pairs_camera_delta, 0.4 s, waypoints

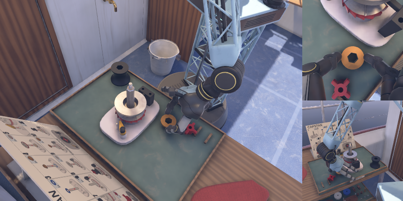R 68 70 780, -53 51 68, 2 -79 61, 53, tips 0 -39 176, 30 125 157, 0 37 178, -30 125 157. Camera 699, 7 -61 -79

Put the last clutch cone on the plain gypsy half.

position x=+0 y=-2 z=-2 grip=-18 thumb thumb_x=+0 thumb_y=+21 thumb_z=-5 index index_x=+0 index_y=-13 index_z=+10 middle middle_x=+0 middle_y=-33 middle_z=-10 ring ring_x=+0 ring_y=-13 ring_z=+10
